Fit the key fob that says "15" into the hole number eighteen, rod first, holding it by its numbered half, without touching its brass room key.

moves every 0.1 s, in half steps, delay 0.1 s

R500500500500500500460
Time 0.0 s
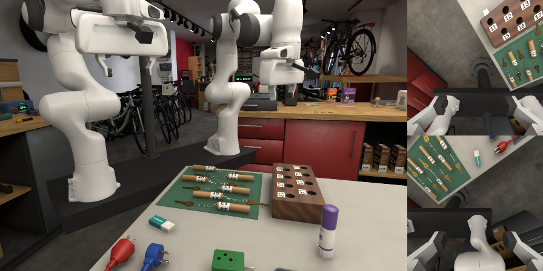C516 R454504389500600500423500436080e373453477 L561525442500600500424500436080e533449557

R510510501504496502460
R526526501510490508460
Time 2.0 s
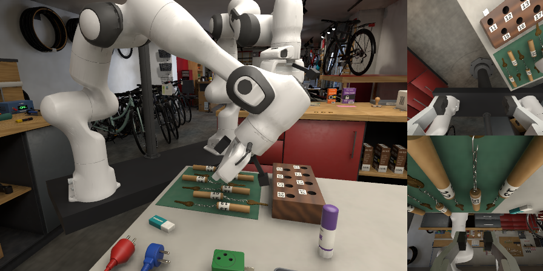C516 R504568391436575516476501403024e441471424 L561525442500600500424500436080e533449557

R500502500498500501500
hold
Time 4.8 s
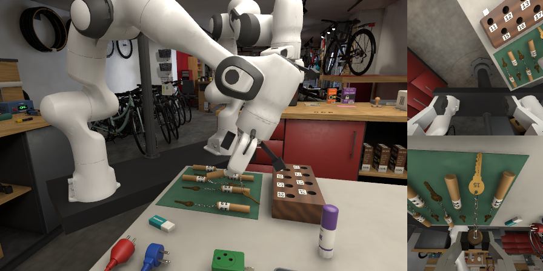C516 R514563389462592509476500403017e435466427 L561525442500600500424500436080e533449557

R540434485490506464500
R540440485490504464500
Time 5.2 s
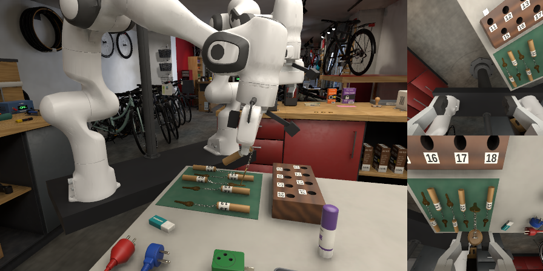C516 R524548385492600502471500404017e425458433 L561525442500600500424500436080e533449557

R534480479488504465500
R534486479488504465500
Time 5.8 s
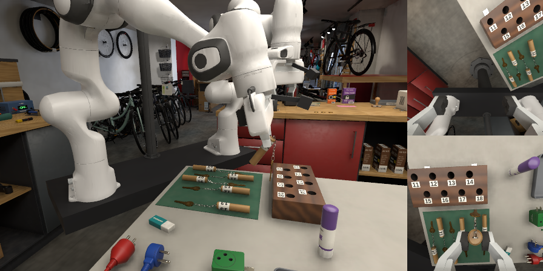C516 R535543378528596490467500406017e422456435 L561525442500600500424500436080e533449557

R538512477487504466500
R536516478487504466500
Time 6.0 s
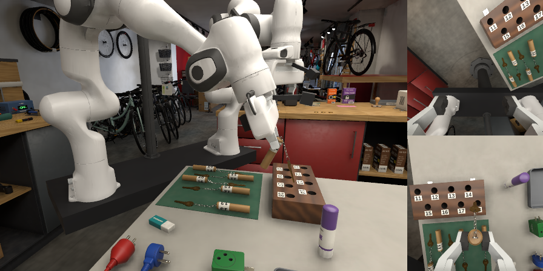C516 R539544376540591485465500406017e423457434 L561525442500600500424500436080e533449557

R534518482486504464500
R527516484486504464500
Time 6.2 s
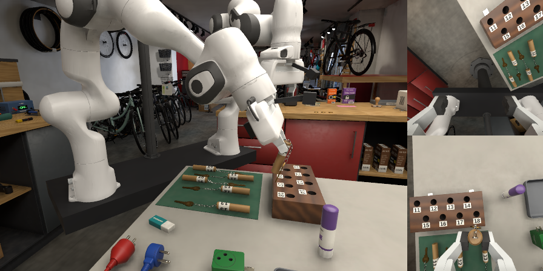C516 R543545374551584480463500407017e425458432 L561525442500600500424500436080e533449557

R521514488488504468500
R514512492488504472500
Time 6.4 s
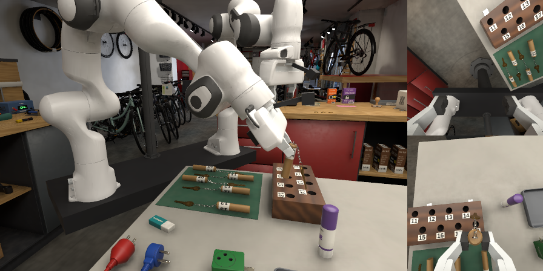C516 R546547372561575475462500408017e427460429 L561525442500600500424500436080e533449557

R510508497491502482500
hold
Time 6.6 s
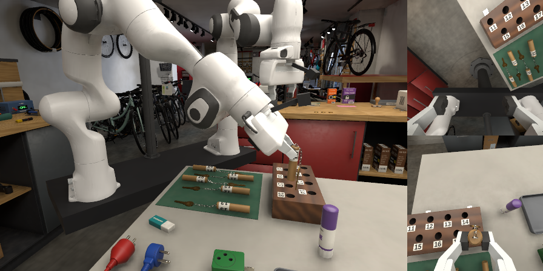C516 R547547371567568471461500408017e429462427 L561525442500600500424500436080e533449557

R502504499499500498500
hold
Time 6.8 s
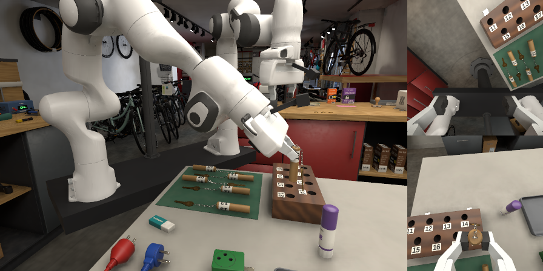C516 R547548371568567470461500408017e430463426 L561525442500600500424500436080e533449557

hold
R502508499
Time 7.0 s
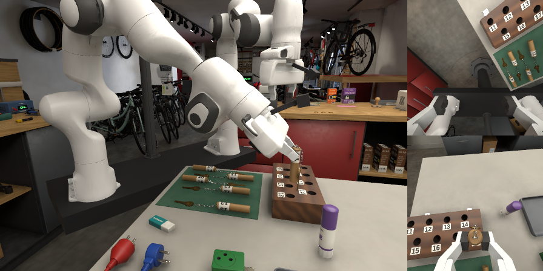C516 R548548371568567470461500408017e430463426 L561525442500600500424500436080e533449557

R505520497
R505528497
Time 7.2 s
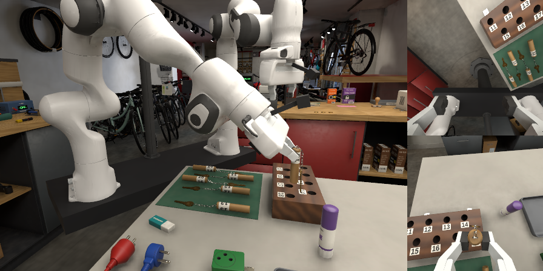C516 R548549371568567471461500408017e430463425 L561525442500600500424500436080e533449557

R503526498
R497520499
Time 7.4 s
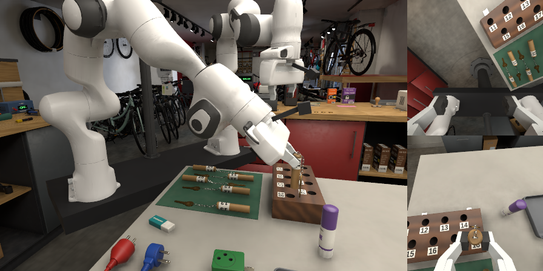C516 R548552371568567471461500408017e432465424 L561525442500600500424500436080e533449557

R490516503
R489514504
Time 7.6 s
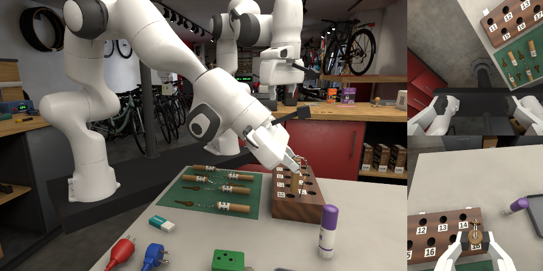C516 R548554371568567471461500408017e433466424 L561525442500600500424500436080e533449557

R495512503
R498512501
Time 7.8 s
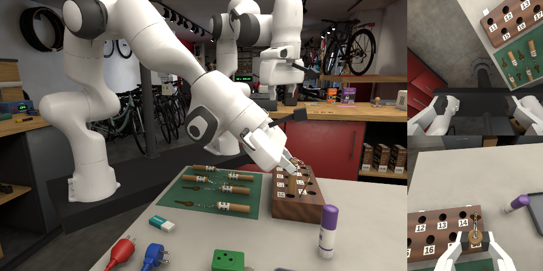C516 R547556371568567470461500408017e433466423 L561525442500600500424500436080e533449557

R500510500
R500510500
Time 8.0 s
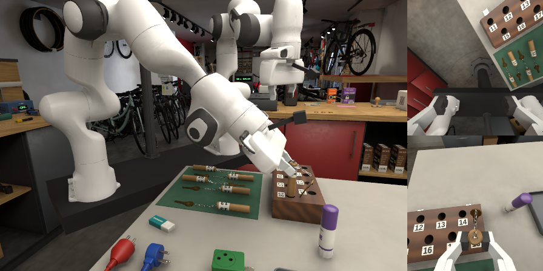C516 R547557371568567471461500408017e433466423 L561525442500600500424500436080e533449557

R502510499
R500508500
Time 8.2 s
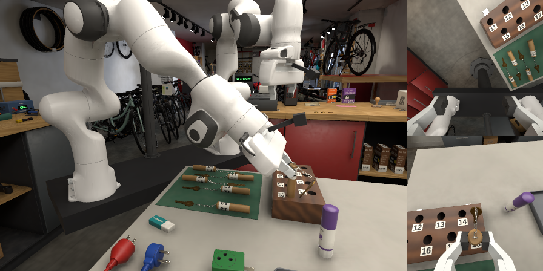C516 R547558371568567471461500408017e434467422 L561525442500600500424500436080e533449557

hold
hold
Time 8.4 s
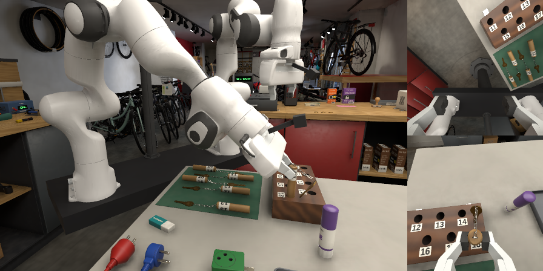C516 R547559371568567471461500408017e434467422 L561525442500600500424500436080e533449557

hold
R500512500
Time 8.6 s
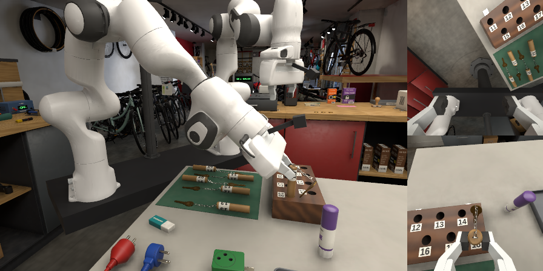C516 R547559371568567470461500408017e434467422 L561525442500600500424500436080e533449557

R500524500
R500530500
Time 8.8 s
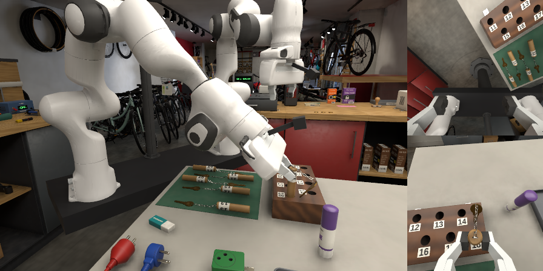C516 R547560371568567471461500408017e435468422 L561525442500600500424500436080e533449557

R500528500
R500524500
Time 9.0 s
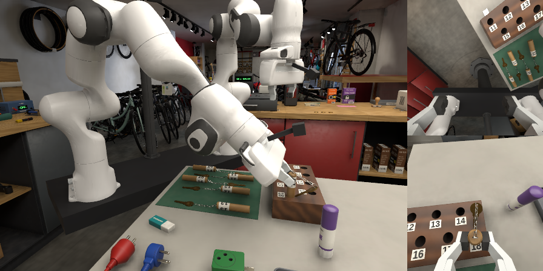C516 R547564371568567471461500408017e436470421 L561525442500600500424500436080e533449557

R500520500
R500512500
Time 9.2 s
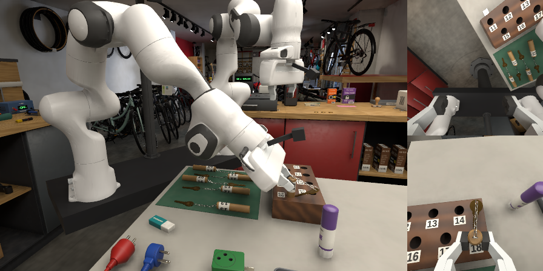C516 R547566371568567471461500408017e437471420 L561525442500600500424500436080e533449557

R500508500
hold
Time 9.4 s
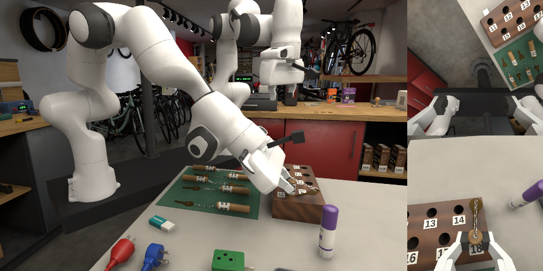C516 R547567371568567470461499408017e438472419 L561525442500600500424500436080e533449557

hold
R500506500501500502540
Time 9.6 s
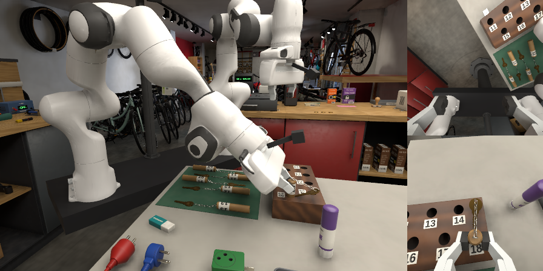C516 R547567371568567470461500408017e438472419 L561525442500600500424500436080e533449557

R500506500501500502540
R500506500500500500540
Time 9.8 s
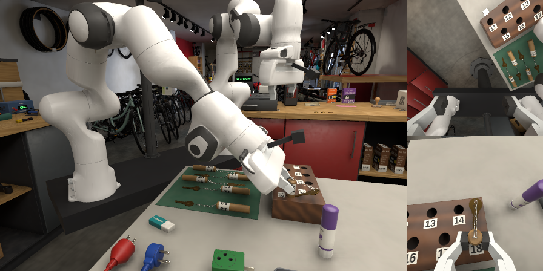C516 R547567371568567471461500408017e438472419 L561525442500600500424500436080e533449557

R500506500502500499540
R500506500503500501540
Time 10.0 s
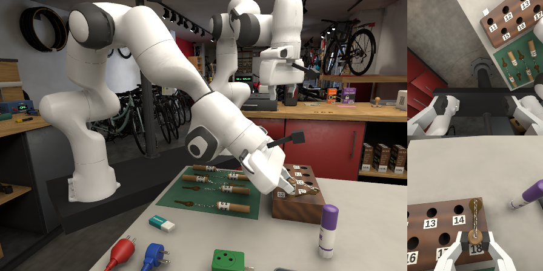C516 R547567371568567471461500408021e438472419 L561525442500600500424500436080e533449557

R500502500500500500540
R500498500498500501527
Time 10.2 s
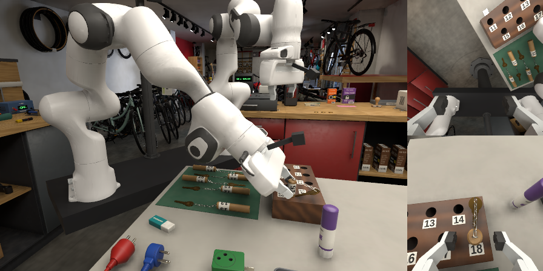C516 R547568371568567471461500408057e438472418 L561525442500600500424500436080e533449557

R500500500500500500500
hold
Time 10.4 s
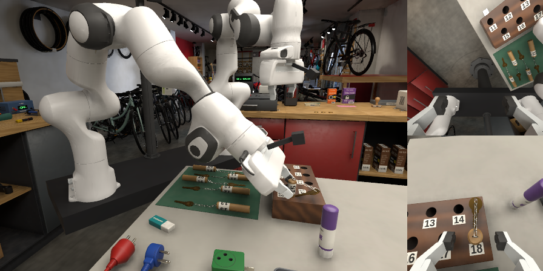C516 R547568371568567471461500408061e438472419 L561525442500600500424500436080e533449557

hold
hold
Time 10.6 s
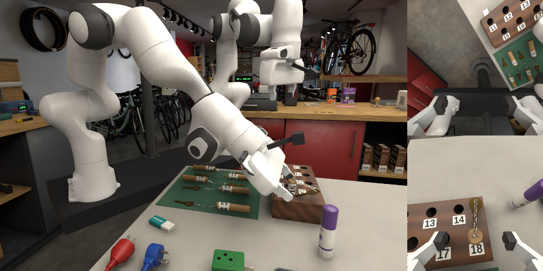C516 R547568371568567471461500408080e438472418 L561525442500600500424500436080e533449557

hold
R494490501
R487474505
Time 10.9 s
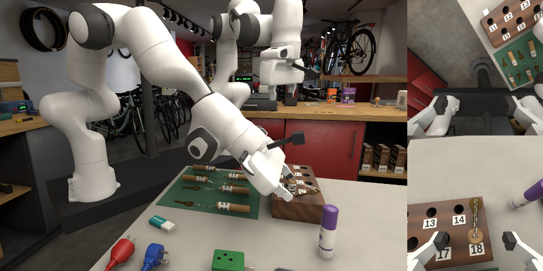C516 R547568371568567471461500408080e438472418 L561525442500600500424500436080e533449557

R474452511
R462430518
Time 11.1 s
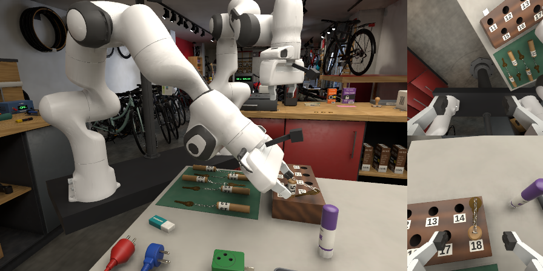C516 R545565372568567471461500408080e436470419 L561525442500600500424500436080e533449557

R454414520
R454410520
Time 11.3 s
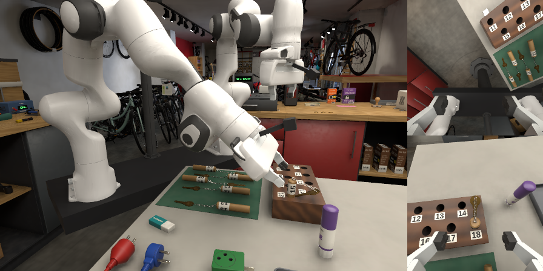C516 R541558374569567471461500408080e431465423 L561525442500600500424500436080e533449557

R459424517
R469444514
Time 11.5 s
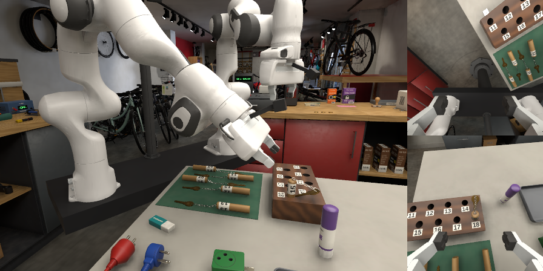C516 R536548376569566471460500408080e422458428 L561525442500600500424500436080e533449557

R482468509
hold
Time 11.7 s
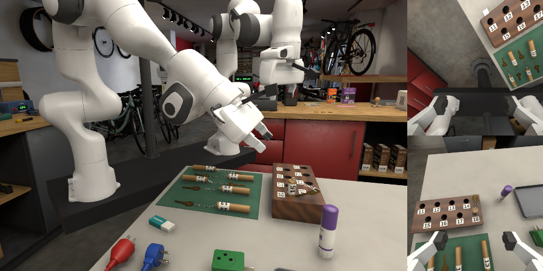C516 R532541378569567470460500408080e416455431 L561525442500600500424500436080e533449557

hold
hold
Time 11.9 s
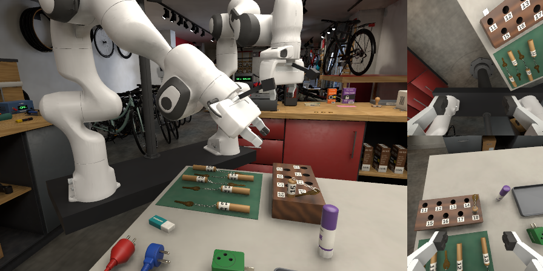C516 R531540378568567471461500408080e415454432 L561525442500600500424500436080e533449557

hold
R500500500
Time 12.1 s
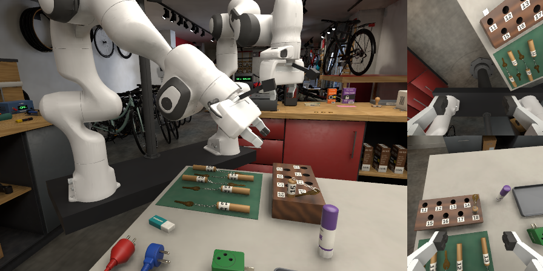C516 R531540378568567471461500408080e415454432 L561525442500600500424500436080e533449557

hold
hold
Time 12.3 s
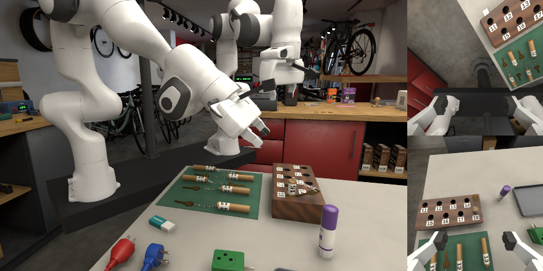C516 R531540378568567471461500408080e415454432 L561525442500600500424500436080e533449557

hold
hold
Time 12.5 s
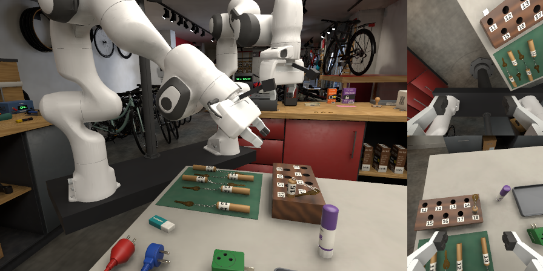C516 R531540378568567471461500408080e414454432 L561525442500600500424500436080e533449557

hold
hold
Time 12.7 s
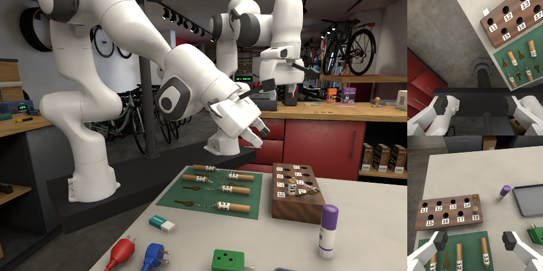C516 R531540378568567471461500408080e414454432 L561525442500600500424500436080e533449557

hold
hold
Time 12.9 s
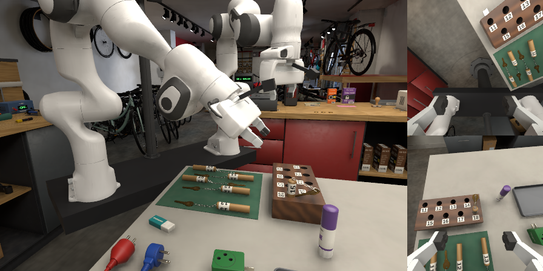C516 R531540378568567471461500408080e415454432 L561525442500600500424500436080e533449557

hold
hold
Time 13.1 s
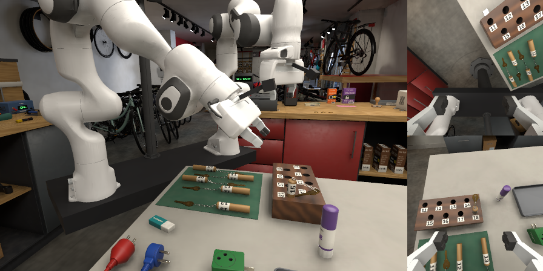C516 R531540378568567471461500408080e415454432 L561525442500600500424500436080e533449557

done
